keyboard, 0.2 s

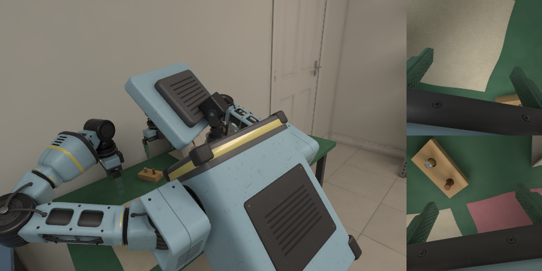R -243 466 937, 1 100 0, 77 -1 64, 110. L -351 445 662, 1 100 0, -61 0 79, 110. Base. Camera 1395, -4 40 92, 100 9 0

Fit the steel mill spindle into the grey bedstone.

B 10 18 0.4
